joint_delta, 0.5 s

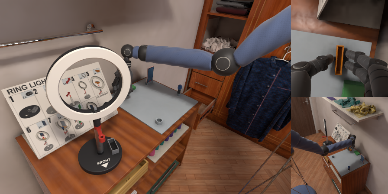R joints 36 2 18 51 -38 -86 37, 941 -284 45, 4 20 -98, 96 -26 -1, 28, tips 0 -26 176, 15 24 178, -15 24 178. Torso joints 903. Base. Camera 540 494 617, 25 -79 -56, -94 -34 7

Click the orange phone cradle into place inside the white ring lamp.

R454499467594497529510501t500500501i500500500m500500501 B500500500
